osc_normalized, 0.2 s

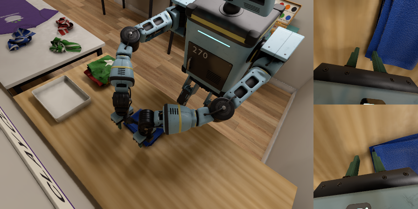R 571 -144 37, 3 0 -100, -100 0 -3, 36. L 565 11 36, 3 -1 -100, -100 1 -3, 36. Base. Camera 857 271 844, -51 -37 -78, -68 73 10

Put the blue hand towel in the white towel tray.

[0.038, -0.001, 0.064, -0.004, -0.063, 0.000, 0.34, 0.037, 0.001, 0.067, 0.001, -0.052, -0.001, 0.34, 0.000, 0.000, 0.000]
